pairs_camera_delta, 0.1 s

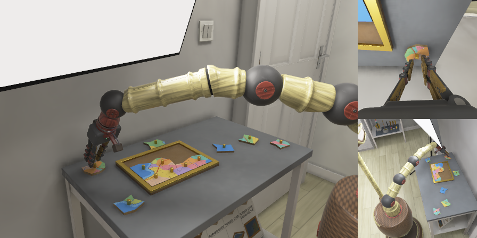R -298 137 990, -41 65 64, -69 25 -68, 24. Base. Camera 529, 1 -94 -35

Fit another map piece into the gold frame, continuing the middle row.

position x=+0 y=+8 z=+3 rotation rx=-0.1 ry=-0.1 rz=+0.0 | base forward=+0 left=+0 turn_left=+0.0
